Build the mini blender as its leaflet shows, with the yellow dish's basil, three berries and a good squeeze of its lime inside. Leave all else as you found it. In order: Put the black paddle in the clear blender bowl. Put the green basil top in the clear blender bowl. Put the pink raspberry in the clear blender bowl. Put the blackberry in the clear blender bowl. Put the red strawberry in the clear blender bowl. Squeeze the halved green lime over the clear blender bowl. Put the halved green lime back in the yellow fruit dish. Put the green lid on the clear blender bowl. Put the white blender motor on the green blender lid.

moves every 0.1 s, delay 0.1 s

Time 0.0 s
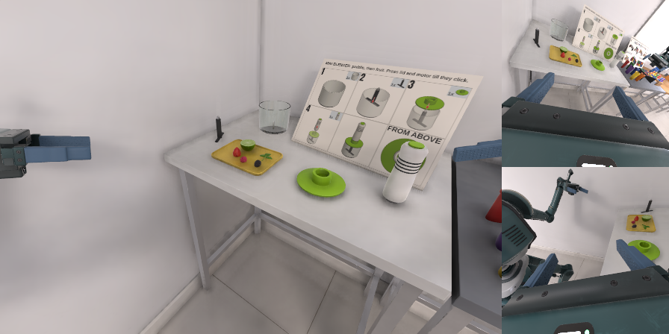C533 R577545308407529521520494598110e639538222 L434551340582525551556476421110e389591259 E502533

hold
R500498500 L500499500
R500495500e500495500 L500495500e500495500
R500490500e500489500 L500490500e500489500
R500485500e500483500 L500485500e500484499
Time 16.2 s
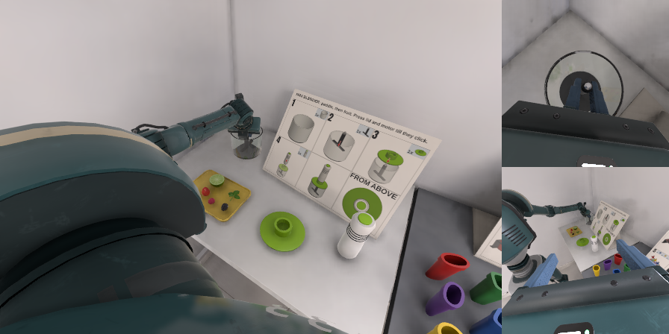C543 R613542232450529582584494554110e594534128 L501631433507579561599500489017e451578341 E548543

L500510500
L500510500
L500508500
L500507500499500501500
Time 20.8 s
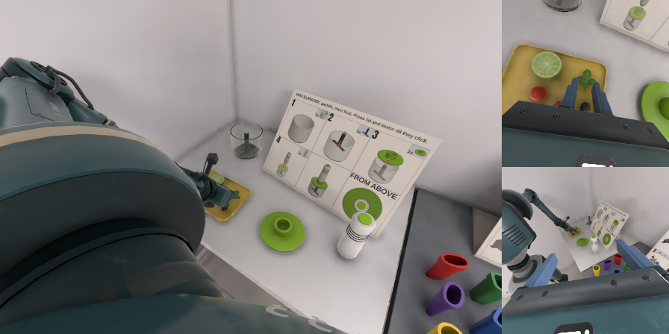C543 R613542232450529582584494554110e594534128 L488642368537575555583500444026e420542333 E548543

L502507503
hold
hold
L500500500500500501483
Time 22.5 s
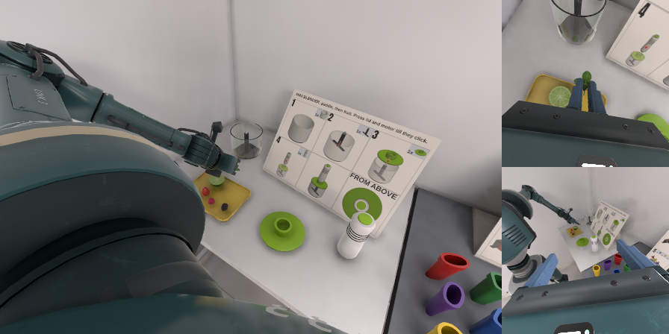C542 R613542232450529582584494554110e594534128 L489626386528577557590500456011e420536333 E548543

L502477548498489501500
L502484551498489501500
L502492552498489500500e519552509
L503499552498489500500
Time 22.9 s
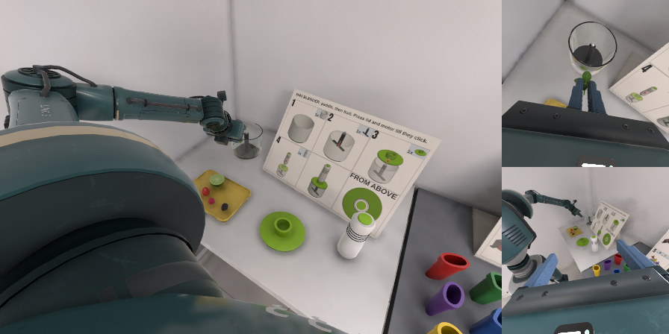C542 R613542232450529582584494554110e594534128 L491616407517580558596500472011e422548335 E548543

L504503549498490501500
L504508542499492501500
L503517529500494501500
L501526516500496501500
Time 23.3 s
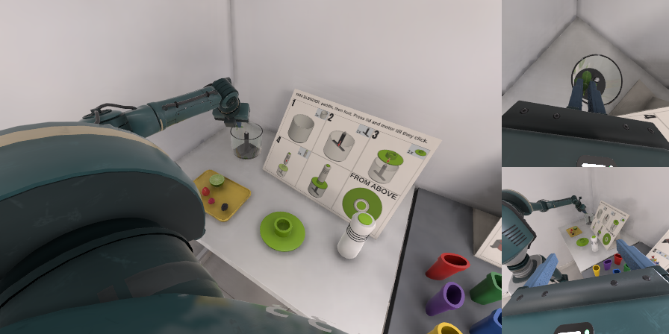C543 R613542232450529582584494554110e594534128 L492617428509582557599499486011e438567341 E548543

L500526507
L500522502501500501508
L499513500
hold
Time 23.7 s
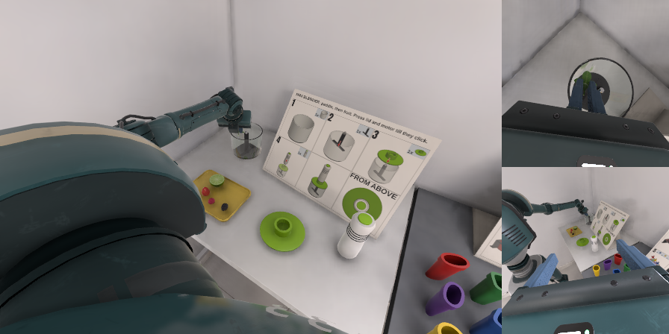C543 R613542232450529582584494554110e594534128 L493627433506582557599500489012e445573341 E548543

hold
hold
hold
L500490500
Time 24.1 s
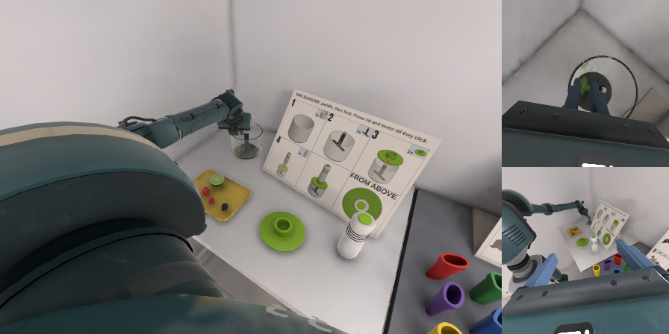C542 R613542232450529582584494554110e594534128 L493628433506582557599500489019e445573341 E548543

L499480498500499500518
L497475489501498499500
L495478478501497499500
L491486466501494500500
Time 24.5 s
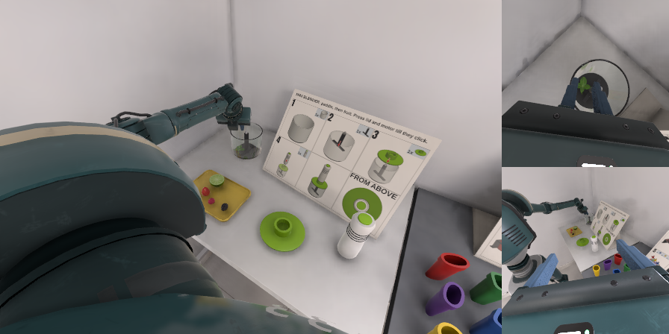C543 R613542232450529582584494554110e594534128 L492621431506581558600500490031e441570341 E548543

L488495455501492500500
L487501450501492500500
L487504448501492500500
L487509449501491500500
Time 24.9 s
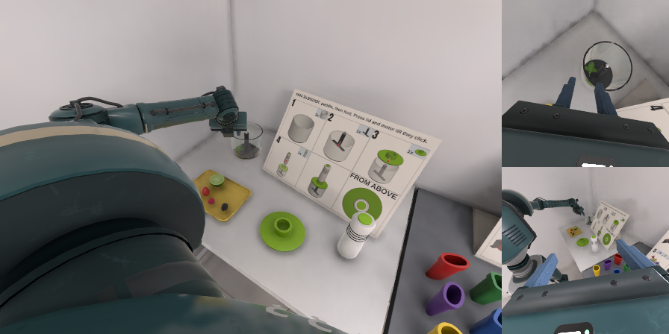C542 R613542232450529582584494554110e594534128 L487617410499580560600500502037e425555336 E548543

L488514449501491500500
L489517450501491500500
L488519450501491501500
L488520451501491501500
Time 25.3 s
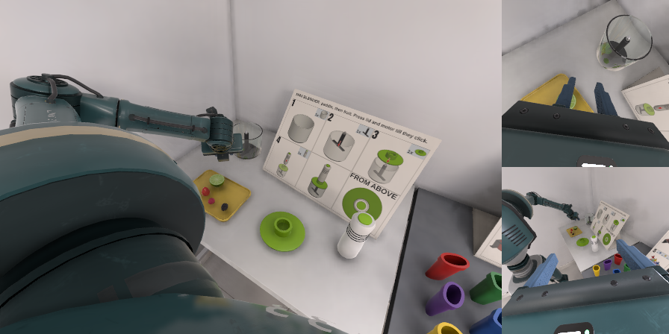C542 R613542232450529582584494554110e594534128 L482622390491578562599500514037e421548335 E548543

L488520451501491500500
L489519452501492500500
L490518456501492500500
L492514465500493500500
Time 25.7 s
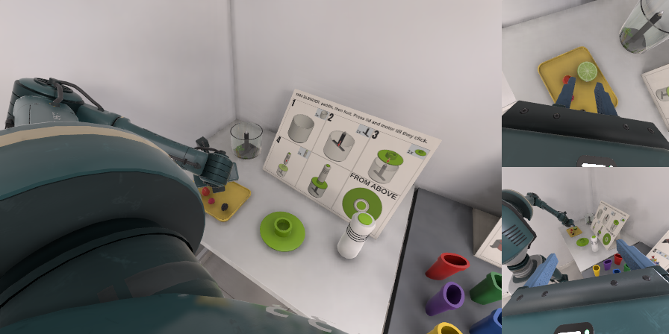C542 R613542232450529582584494554110e594534128 L477630368483577562596500527037e421550334 E548543

L494509478500496501500
L497505489500498501500
hold
L500500500
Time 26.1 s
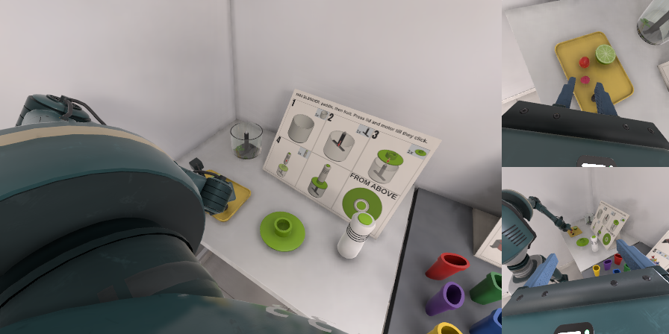C542 R613542232450529582584494554110e594534128 L474635357478576561594500534037e421556333 E548543

hold
L500501501
L499507506
L498514511
L497518512500501500500
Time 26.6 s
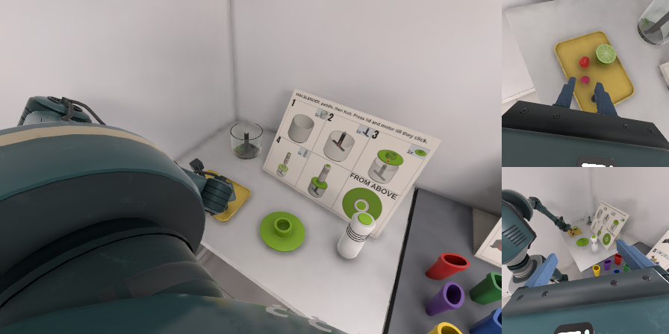C542 R613542232450529582584494554110e594534128 L474637359478576561594500534037e421558333 E548543

L497518511
L497517509
L497514507
L499508503
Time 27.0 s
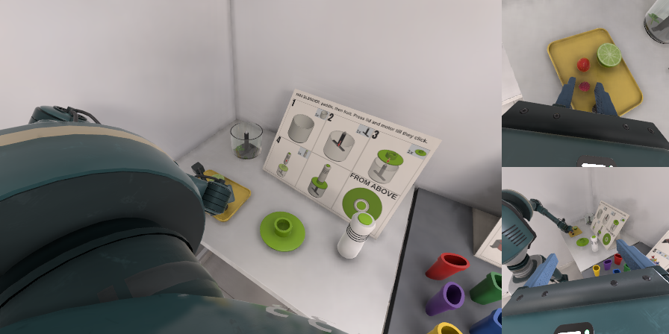C542 R613542232450529582584494554110e594534128 L472645364479576561594500533037e421562332 E548543

hold
L500500500
L500500500500500500480
hold
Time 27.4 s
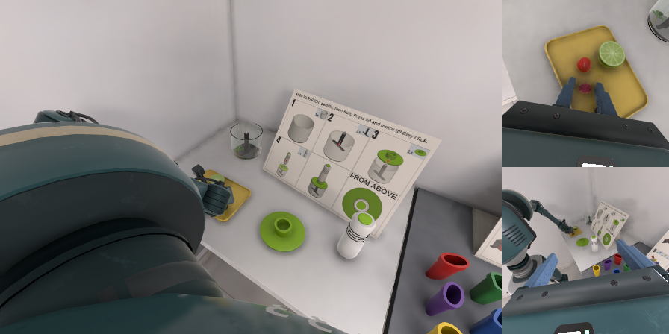C542 R613542232450529582584494554110e594534128 L472646364479576561594500533037e421562332 E548543

hold
hold
hold
hold
hold
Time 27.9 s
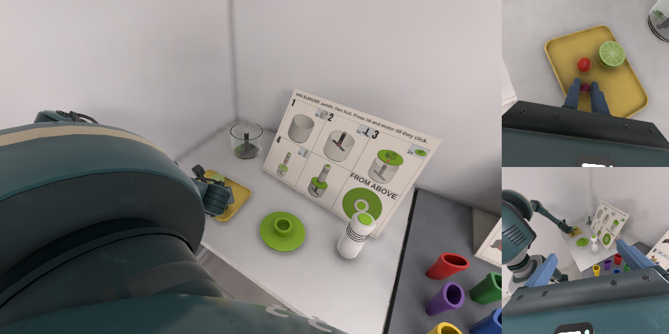C542 R613542232450529582584494554110e594534128 L472646364479576561594500533020e421562332 E548543

hold
L500491501
L502481504499501500500
L507474514499503500500
L511470524499504500500
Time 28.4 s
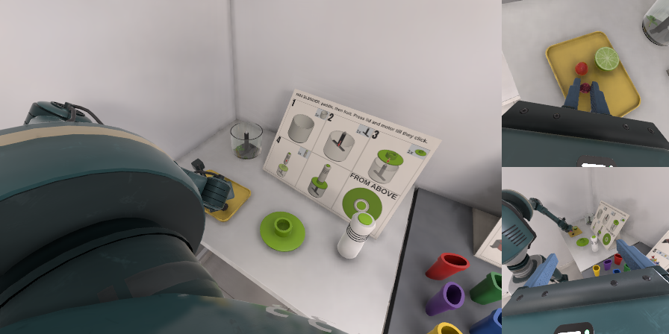C542 R613542232450529582584494554110e594534128 L474639367480577561595500531020e421556333 E548543

L514469532498506499500
L516470537497507499500
L517471538497507500500
L517472538498507500500
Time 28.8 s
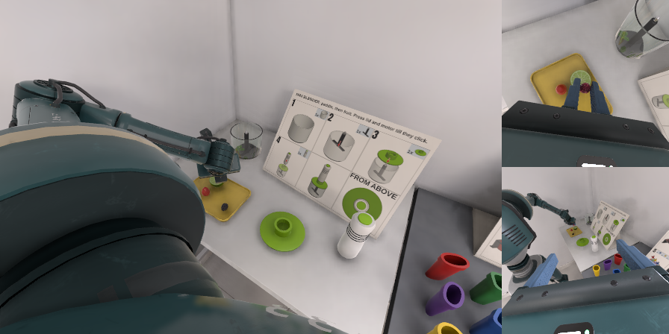C542 R613542232450529582584494554110e594534128 L480625383486579559598501522020e422550335 E548543

L517476540498508499500
L517482543498508499500
L517489546498508500500
L516495546498507500500
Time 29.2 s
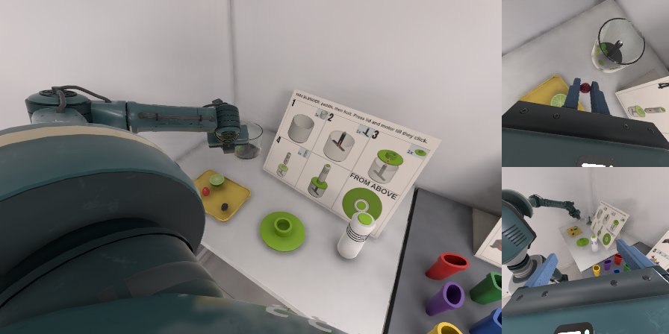C542 R613542232450529582584494554110e594534128 L488617402494582557599500510020e426558336 E548543

L516499547498507500500
L516501547498508500500
L516502547498507500500
L515503547498507500500
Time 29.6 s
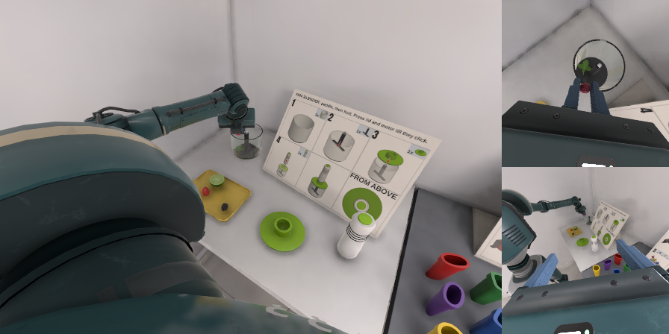C542 R613542232450529582584494554110e594534128 L496617423501584554600500499020e441570341 E548543

L515504544499507501500
L513506538499506501500
L509515526499504501500
L505525514500502500500
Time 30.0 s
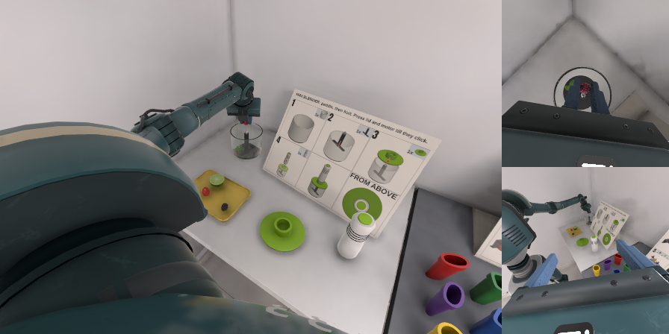C543 R613542232450529582584494554110e594534128 L501620439505586551600500490020e461571346 E548543

L502531506
L500532502
L499528500500500501500
L499521499500500501514
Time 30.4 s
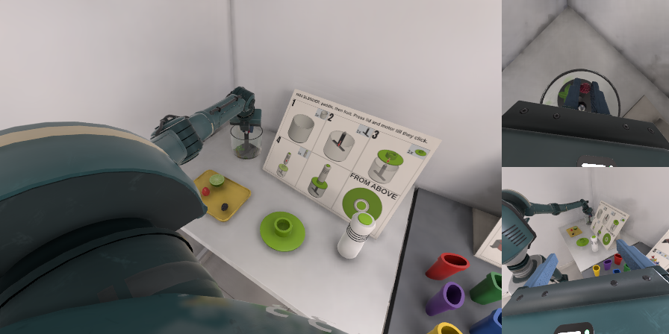C543 R613542232450529582584494554110e594534128 L502633441506586551599500489020e468574345 E548543

L500511499500500501508
hold
L500500500
hold
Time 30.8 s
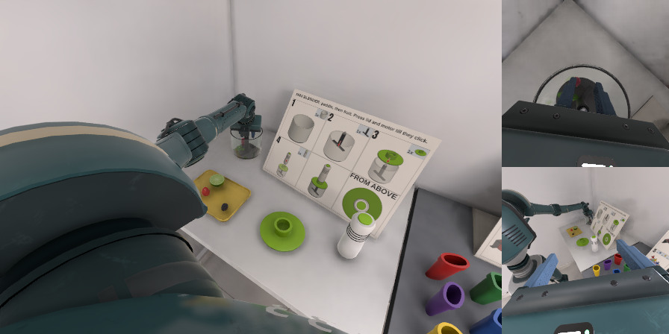C542 R613542232450529582584494554110e594534128 L502636440505586551599501489034e469575345 E548543

hold
L500500500
hold
hold
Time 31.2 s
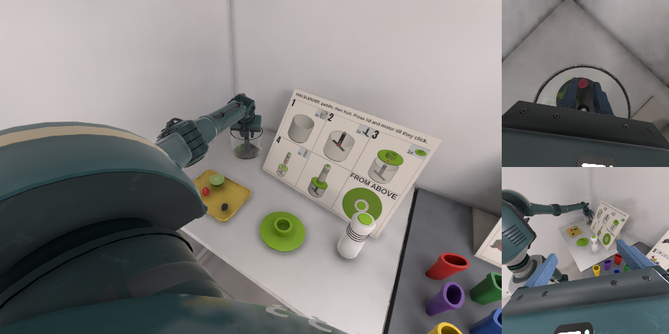C542 R613542232450529582584494554110e594534128 L502636440505586551599501489028e469575345 E548543

hold
hold
hold
hold
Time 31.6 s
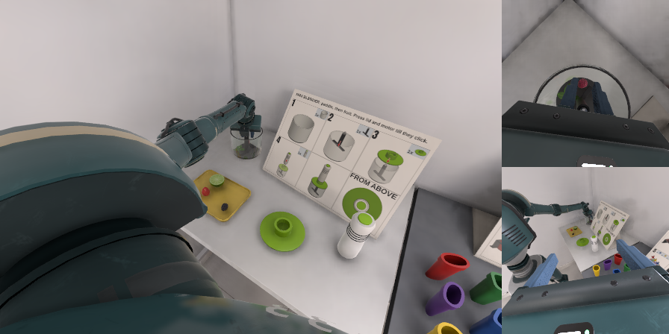C542 R613542232450529582584494554110e594534128 L502636440505586551599501489028e469575345 E548543

hold
L500490500
L500478500
L499467499
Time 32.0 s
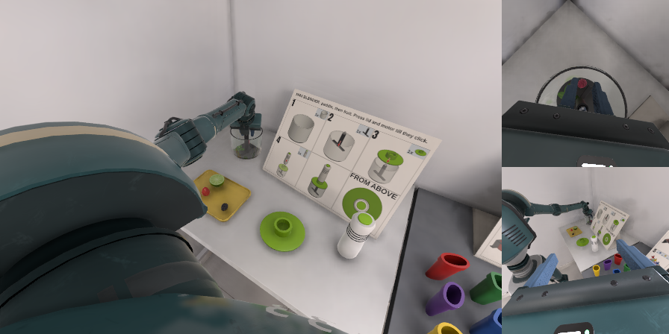C543 R613542232450529582584494554110e594534128 L502632440505586551599501489028e467574345 E548543

L499462495500499499513
L497468485501498499500
L495480473502496500500
L493490462502494500500
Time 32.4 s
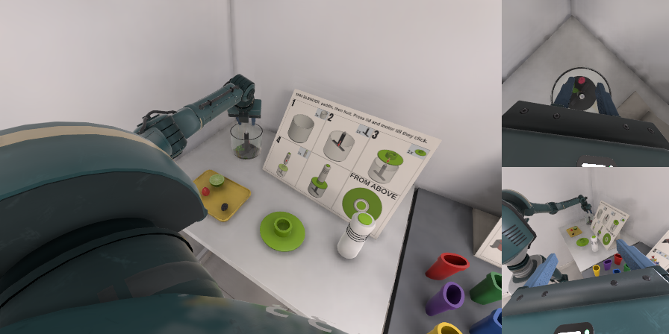C542 R613542232450529582584494554110e594534128 L501619435504585552600500492041e458572345 E548543

L492497454502494500500
L492501449502493500500
L492502449502493500500
L492505449502493500500
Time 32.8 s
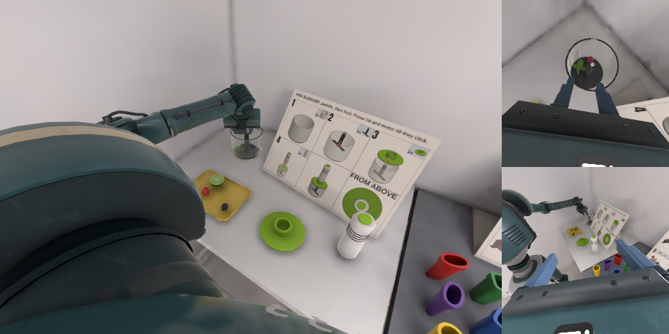C542 R613542232450529582584494554110e594534128 L497617415499583556600500502041e440570340 E548543

L491509449502492500500
L491513451502492500500
L491516452502493500500
L491517451501493500500
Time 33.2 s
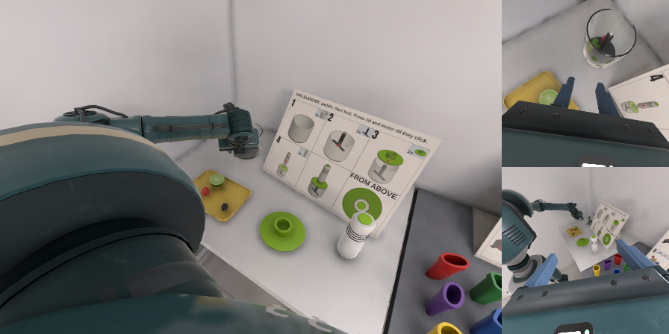C542 R613542232450529582584494554110e594534128 L493621393492580559599500513041e429564336 E548543

L490517452501492500500
L490518452502492501500
L491518451502493501500
L491517453502493500500
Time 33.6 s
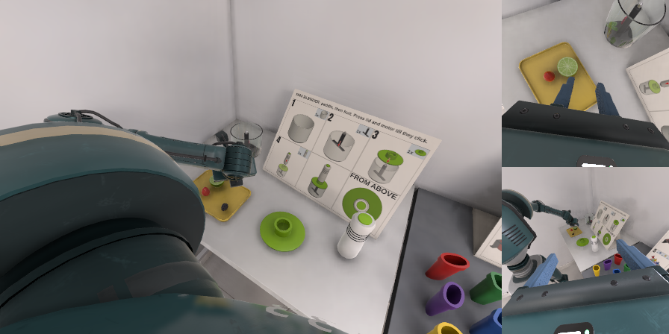C542 R613542232450529582584494554110e594534128 L489628371485579560597500524041e425564334 E548543

L491515457502493500500
L494512467501495501500
L496508478501497501500
L498504489
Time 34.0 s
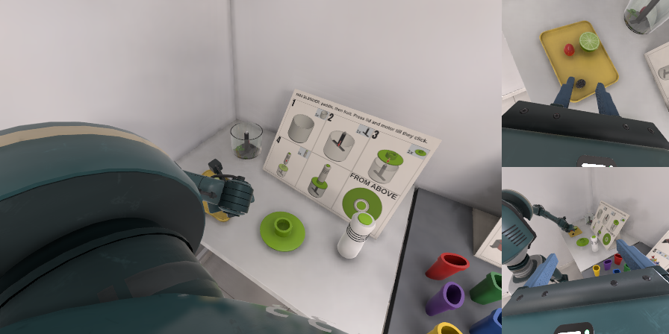C542 R613542232450529582584494554110e594534128 L486634354480577561595500532041e425571331 E548543

L499502497500499500500
hold
L500500500
L500501501500500500497
L499507505500500500507
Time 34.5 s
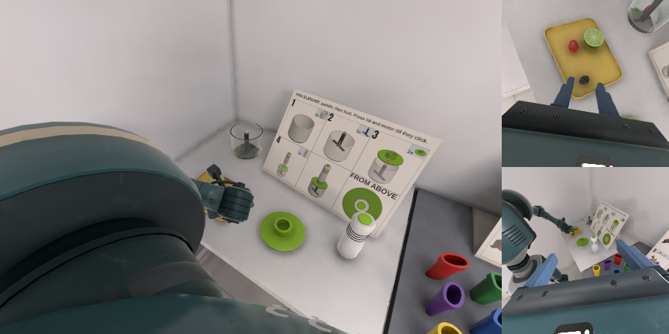C543 R613542232450529582584494554110e594534128 L485635352479576561594500533041e425573330 E548543

L497514510
L496518511
L497518510499500500500
L497516508
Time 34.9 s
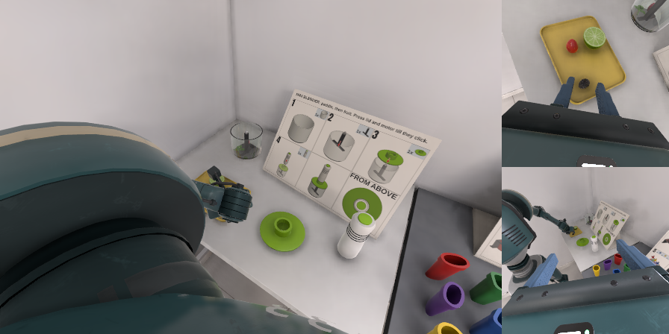C543 R613542232450529582584494554110e594534128 L484641356478577561594500534038e425574329 E548543

L498514506
L499508503
L499503501
hold
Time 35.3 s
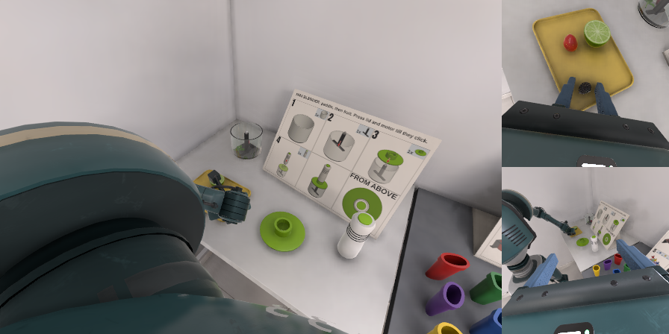C543 R613542232450529582584494554110e594534128 L483646359479577560594500534038e425575329 E548543

L500500500500500500479
hold
hold
hold
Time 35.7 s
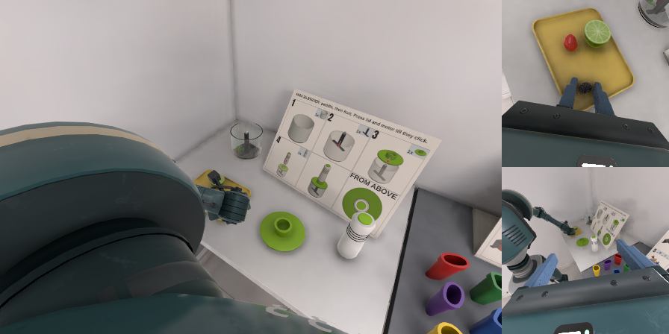C543 R613542232450529582584494554110e594534128 L483646359479577560594500534023e425575329 E548543

hold
hold
L500500500500500500495
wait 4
L500491501500501500500
L501482505
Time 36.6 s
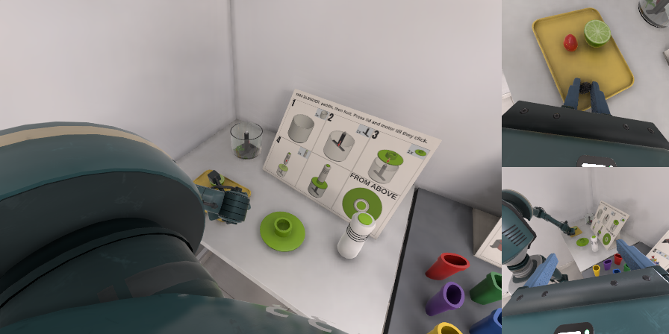C542 R613542232450529582584494554110e594534128 L483646359479577560594500534021e425575329 E548543

L504477516499502500500
L507476527498504500500
L509476537498506500500
L510478543498508500500
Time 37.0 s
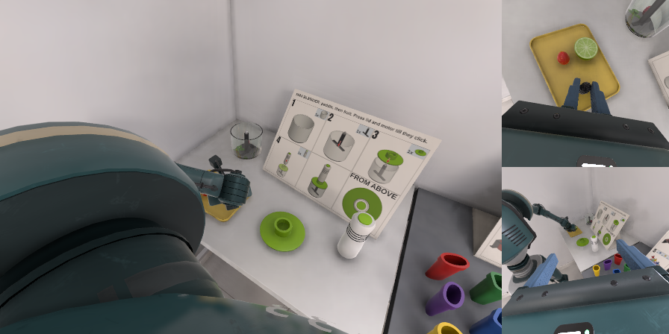C542 R613542232450529582584494554110e594534128 L485636367482578560596501529021e425566333 E548543

L510478546498508499500
L510479545498507499500
L510479545498507499500
L510479545498508499500
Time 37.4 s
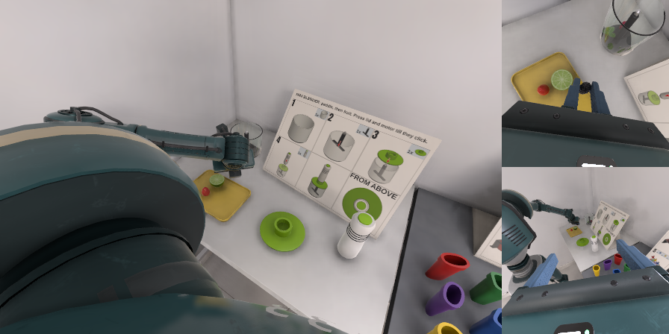C542 R613542232450529582584494554110e594534128 L489627385488580559598501519021e426563335 E548543

L510481545498508500500
L510483546498508500500
L510488547498508500500
L511493549498508500500
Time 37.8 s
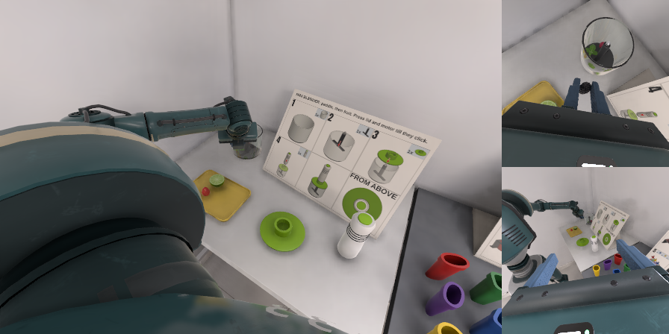C542 R613542232450529582584494554110e594534128 L494619405495582556600501507021e431565338 E548543

L511498548498507500500
L511501548498507500500
L510504545498507500500
L508506540499506500500
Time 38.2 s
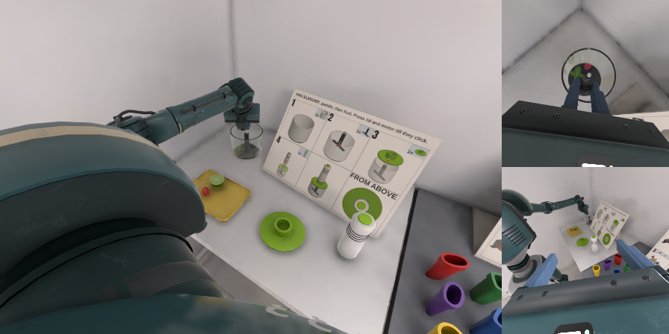C543 R613542232450529582584494554110e594534128 L500617430503585552600500494021e452571344 E548543

L506515528500504501500
L504525515500503501500
L502531506
L500532501
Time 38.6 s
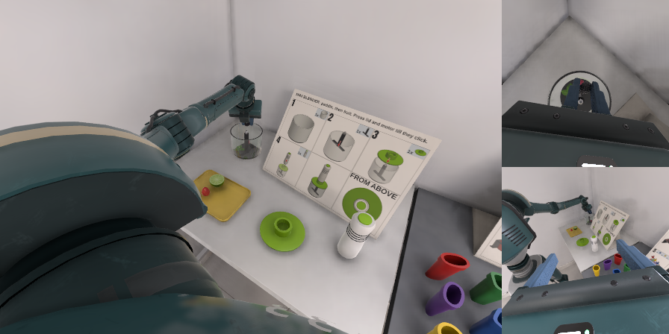C542 R613542232450529582584494554110e594534128 L502625440506586551599500488021e465572346 E548543

L499528500
L499522500500500500514
L500512499500500500508
hold
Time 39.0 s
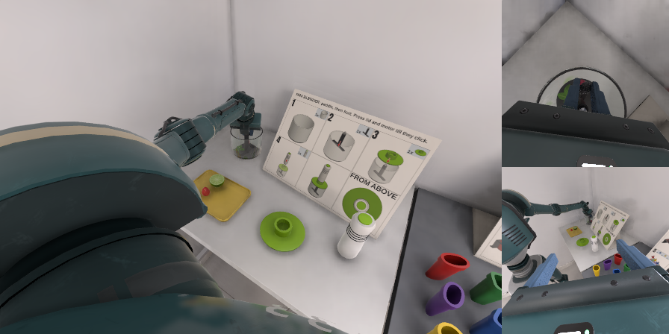C543 R613542232450529582584494554110e594534128 L502636441506586551599500488026e469575345 E548543

L500500500
hold
hold
hold
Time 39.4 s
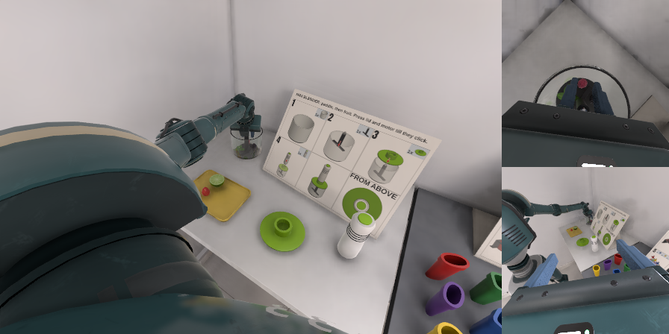C543 R613542232450529582584494554110e594534128 L502636441506586551599500488029e469575345 E548543

hold
hold
hold
hold
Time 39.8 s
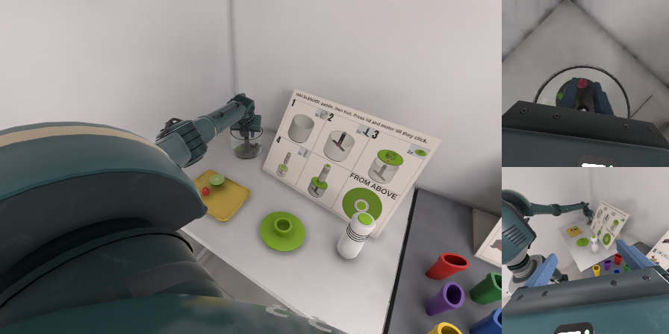C542 R613542232450529582584494554110e594534128 L502636441506586551599500488029e469575345 E548543

hold
L500489500
L500477500
L498466498
